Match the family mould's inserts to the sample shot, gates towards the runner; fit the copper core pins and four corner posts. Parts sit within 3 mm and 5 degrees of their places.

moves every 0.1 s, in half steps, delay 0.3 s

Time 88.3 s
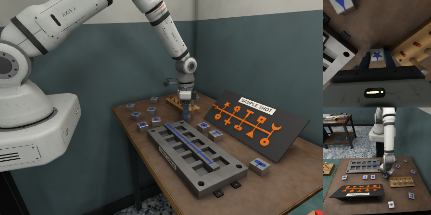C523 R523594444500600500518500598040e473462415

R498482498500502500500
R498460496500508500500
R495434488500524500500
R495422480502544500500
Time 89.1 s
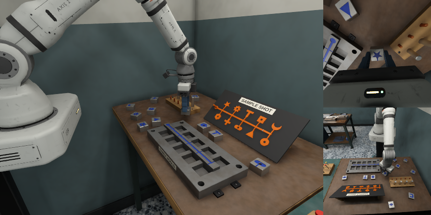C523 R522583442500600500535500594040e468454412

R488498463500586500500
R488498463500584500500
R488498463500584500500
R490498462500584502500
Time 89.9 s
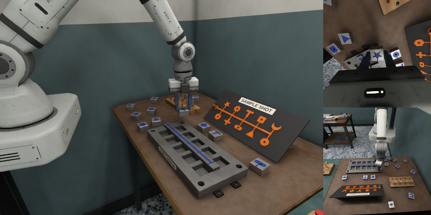C523 R518579425500600500600500494040e465446402

R488500463500584500500
R490498464500580500500
R493500472500562500500
R493506480500544500500
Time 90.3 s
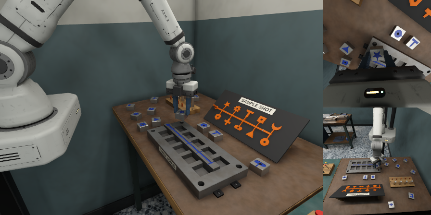C523 R515579417500600500578500438040e464444398

R495516488500524500500
R500518496
R500512500500502500500
hold
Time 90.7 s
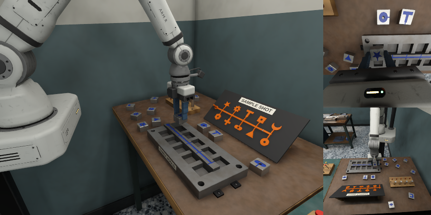C523 R514580412500600500546500411040e465444395

hold
hold
R500502498
R498506498500498500500
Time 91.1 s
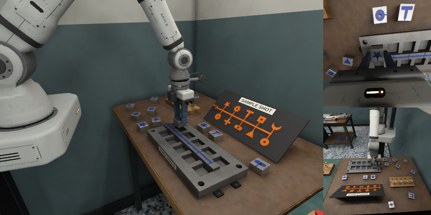C523 R514583412500600500544500410040e466445396

R496512496
R496516498
R496522498
R498522498
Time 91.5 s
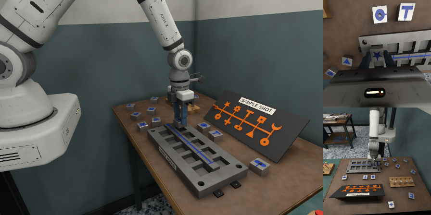C523 R514584411500600500545500411040e467446396

R498524500
R498524500
R498528500
R500530500
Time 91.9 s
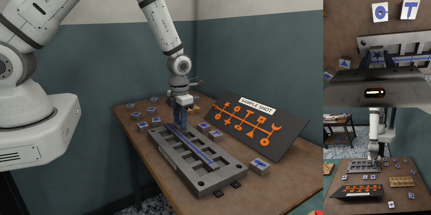C523 R513588411501600500545500411040e469448397

R500532500
R498532500
hold
hold
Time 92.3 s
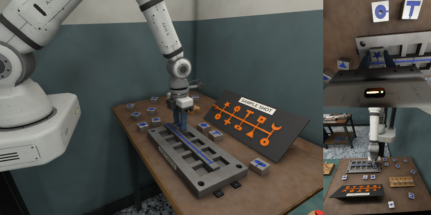C523 R513590411501600500545500411040e471450397

R498512500
R498500498
R498496498
R498498498500500502510
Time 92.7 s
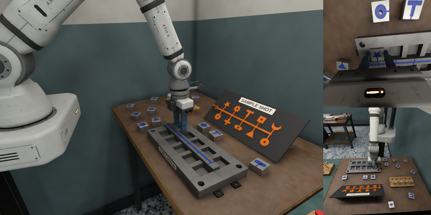C523 R513591411501600500545500411040e471450397

R498498498500500502506
hold
hold
R500496502
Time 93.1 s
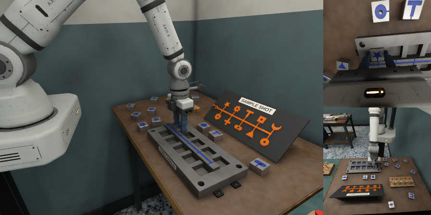C523 R513591411500600500545500411043e471450397

R498482502
R496468502500504500505
R486470509500518500500
R477480519500536500500
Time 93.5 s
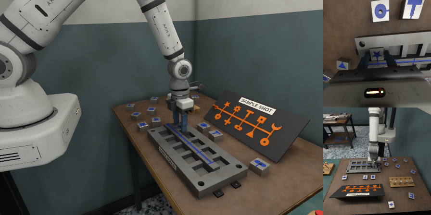C523 R513590411500600500545500411046e470449397

R460492532500558500500
R450498543500574500500
R442500547500584500500
R440500549502588500500
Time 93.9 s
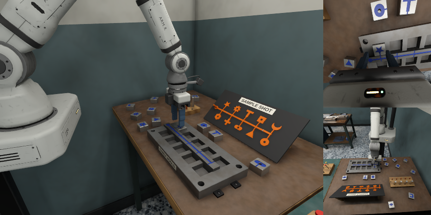C523 R511585413500600500533500406051e467446397

R440500549502588500500
R440500549502588502500
R442500549500588502500
R442500549500588502500
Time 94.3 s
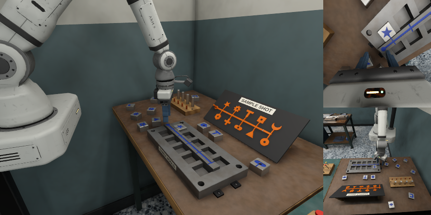C523 R498585424500600500468500405051e459442406

R440500549502588500500
R440498549502588500500
R440498547500588500500
R440500547500588502500
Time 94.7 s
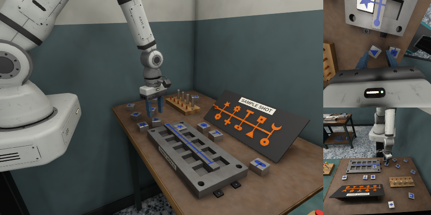C523 R485585434500600500418500443051e453441413

R442500549502588502500
R446500547502584500500
R456504536500568500500
R467508526500548500500
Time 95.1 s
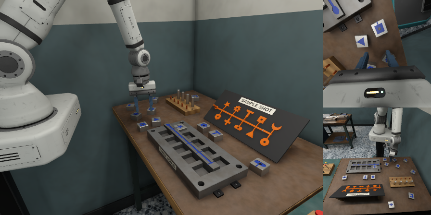C523 R473585444500600500400500503051e446440420

R483516515502528500500
R494522504
R500516500500502502500
hold
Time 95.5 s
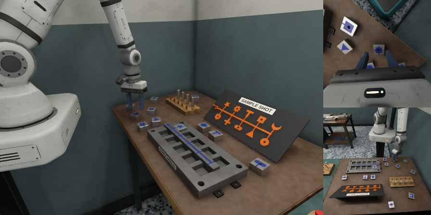C523 R465586451501600500411501546051e442441425

hold
hold
R500502498
R498506496
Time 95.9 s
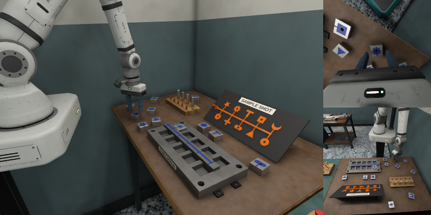C523 R464588452500600500412500548051e443442426

R498512496
R500516498
R500520500
R500520502
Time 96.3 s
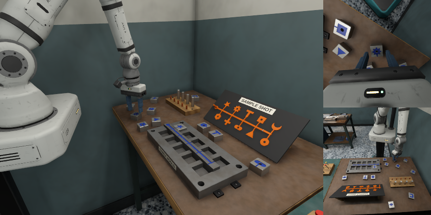C523 R464589451500600500412500548051e443443426

R500516500
R500510500500498500460
R500504500500498500460
R500500500500500500460
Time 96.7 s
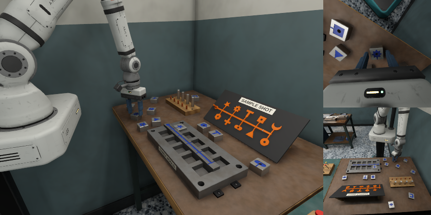C523 R464593451500600500412500548051e446446429

R500500500500500500460
R500496500
R502480498500498500500
R506460494500492500500
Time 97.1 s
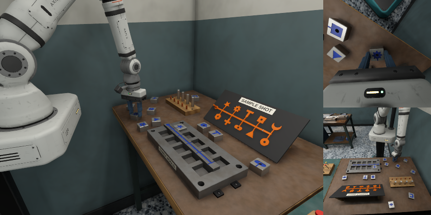C523 R464594451500600500412500547040e446447429

R519438481500476498500
R532426466500456498500
R550442453500436500500
R559468443500424500500
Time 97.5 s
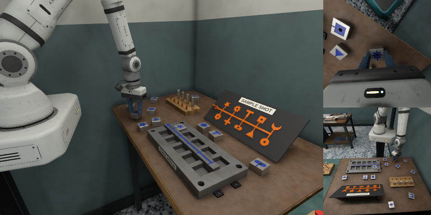C523 R465589450500600500410500543040e444441424

R565490441500418500500
R565496439498414500500
R565498437498412498500
R565498437500414498500
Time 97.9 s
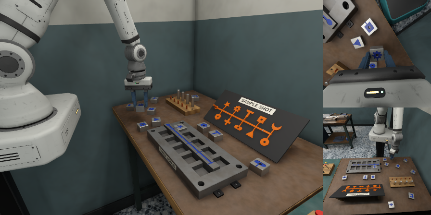C523 R476579440500600501400500497040e446436413

R565498439500414500500
R565498439498414500500
R565498439498414498500
R565498439500414498500
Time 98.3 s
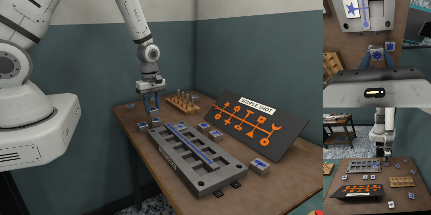C523 R490579427500600501421500439040e454437404

R565498439500414500500
R563498439498414500500
R563498441498414498500
R559498443500420498500
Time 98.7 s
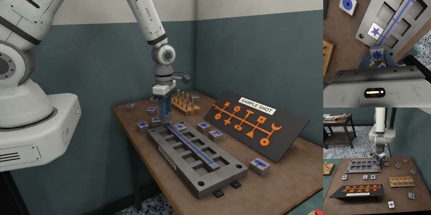C523 R503579414500600500472500404040e461440396

R548502453500436500500
R534506466500454500500
R517514483500474498500
R506518496
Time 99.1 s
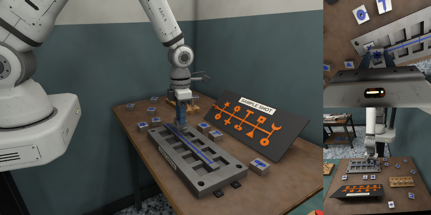C523 R516579402500600501530501405040e467443389

R500512500498498500500
hold
hold
hold
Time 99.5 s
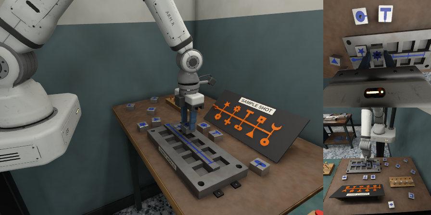C523 R520582398500600501545500411040e469446388

R500502500
R500506500
R498512500
R496516498
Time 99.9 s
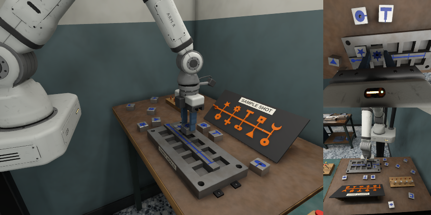C523 R520583399500600500545500411040e470446388

R496522498
R498522498
R498522500
R498524500
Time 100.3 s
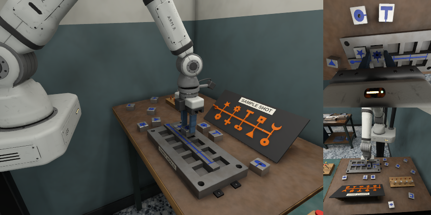C523 R519586399500600500545500411040e471448388

R500528500
R500530500
R500528500
R498526500
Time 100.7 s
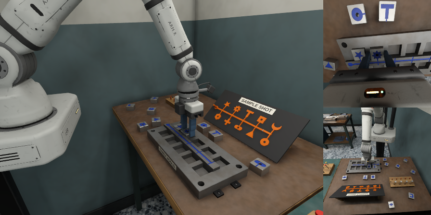C523 R520590398500600500545500411040e474451389

hold
hold
R498512500
R498500500
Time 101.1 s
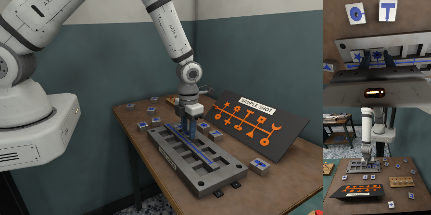C523 R520591399500600500545500411040e475452389

R498498500
R498498500500500500510
R498498500500500500506
hold
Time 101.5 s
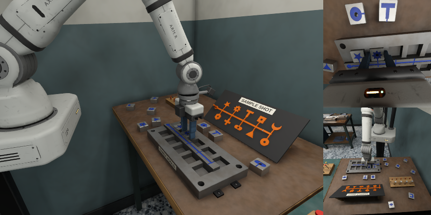C523 R520591399500600500545500411040e474451389

hold
R500498500
R500484500
R500472500
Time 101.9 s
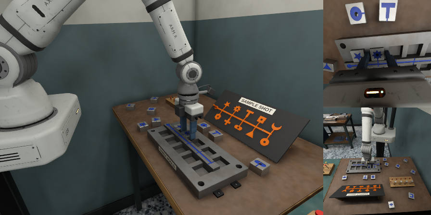C523 R520591399500600500545500411046e474451389

R504470500500502500500
R514478501500502500505
R542486506500504500500
R567496511500508500500
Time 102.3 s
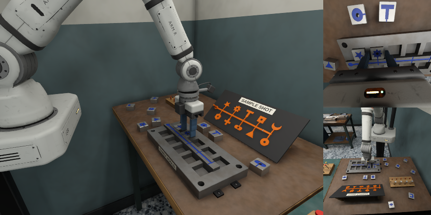C523 R520587399500600500545500411046e472448389

R591500513500510500500
R599502515500510500500
R583504512500508500500
R557510509500506500500
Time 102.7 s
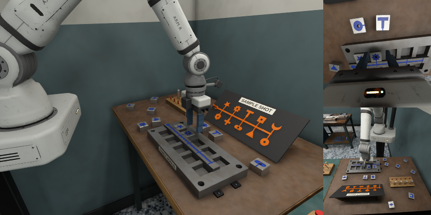C523 R530585400500600500541500409051e476453389

R528516505
R510520501
hold
R498504500
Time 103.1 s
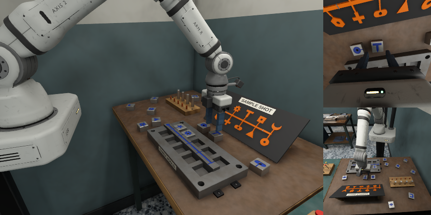C523 R546586402500600500536500407051e482462390

hold
hold
R502510500
R502520502
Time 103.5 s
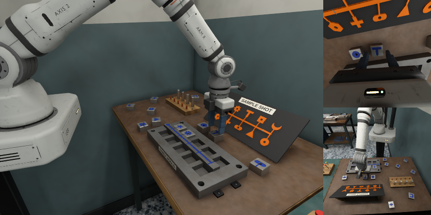C523 R546589403500600500536500407051e482463390

R502526502
R500524500
R498518498
R500510500502500500460
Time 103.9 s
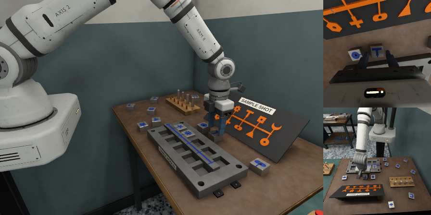C523 R546591403500600500536500407051e484465390

R500502500502500500460
R500500500500500500460
R500500500500500500460
R500500500500500500460
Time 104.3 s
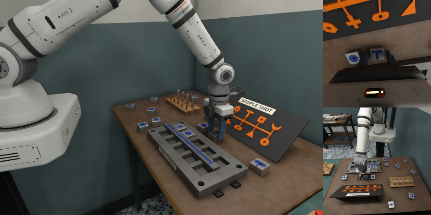C523 R546595403500600501536501407051e485467390

hold
R500496500
R498482500
R494460496
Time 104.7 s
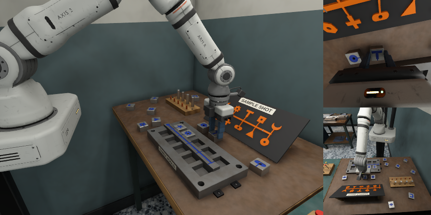C523 R546595403500600500536500407040e485467390

R479434483500496498500
R458422466500494500500
R433440445500492500500
R419468434500490500500
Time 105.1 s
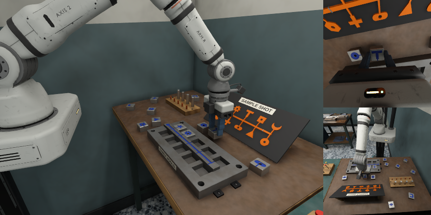C523 R545588401500600500537500407040e481461389

R427492440500490500500
R446504455498492502500
R471516475
R489520491
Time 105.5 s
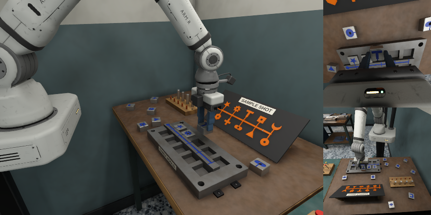C523 R530579389501600501543500410040e472447382

R498512498500500500500
hold
hold
hold
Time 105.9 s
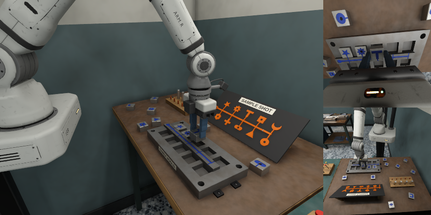C523 R526583386500600500545500411040e472448381

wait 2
R500502500
R500508500
R498514500
R496516498
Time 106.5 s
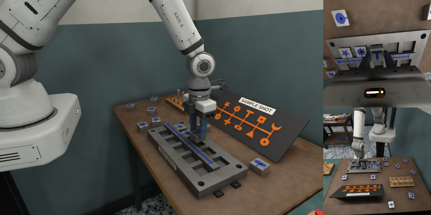C523 R526583386500600500545500411040e473448381

R494520498
R496522498
R498522500
R500524500
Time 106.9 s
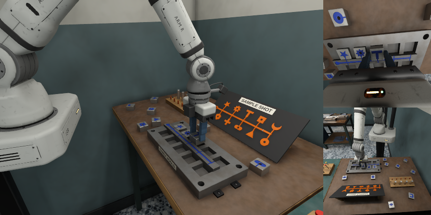C523 R526586386500600500545500411040e474450381

R500526500
R500528500
R498526500
R498526500
